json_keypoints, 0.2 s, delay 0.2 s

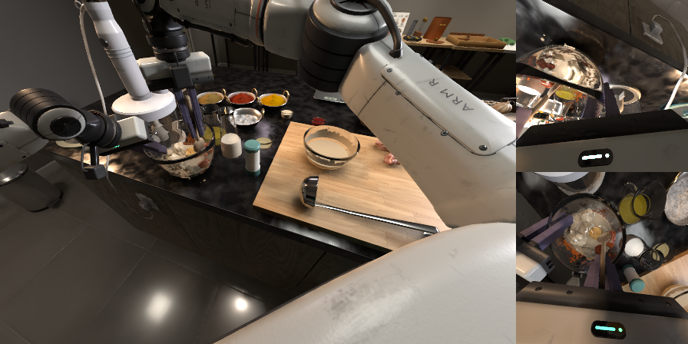R 566 -25 143, -2 0 -100, 10 -99 0, 10. L 630 96 62, 54 -30 -79, 22 95 -22, 11. Base. Head -22 47. Camera 144 -30 401, 63 -26 -73, -38 -93 0
{"right": {"points": [568.6, -24.9, 262.6, 564.2, -9.5, 142.7, 567.3, -39.9, 142.6]}, "left": {"points": [565.9, 132.7, 156.7, 633.7, 111.0, 58.9, 627.0, 81.7, 65.7]}, "base": [0.0, 0.0, 0.000], "head": [-0.384, 0.821]}

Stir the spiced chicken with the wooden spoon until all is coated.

{"right": {"points": [569.1, -44.9, 292.2, 564.5, -24.5, 173.6, 570.3, -44.7, 171.8]}, "left": {"points": [566.2, 133.4, 155.6, 632.3, 105.0, 59.1, 628.1, 86.1, 63.8]}}
